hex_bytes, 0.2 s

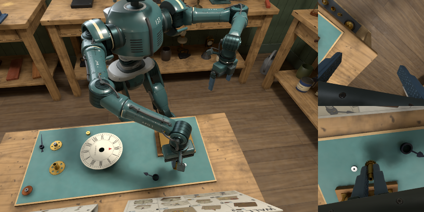R 75 761 400, -1 100 -1, -97 -1 -24, 11. L 294 640 754, 0 100 0, 81 0 58, 110. Base. Camera 1632, 1 73 68, 100 -1 0

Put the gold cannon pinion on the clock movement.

6DE7AC63D800800800FFF800800800800800800000800800800
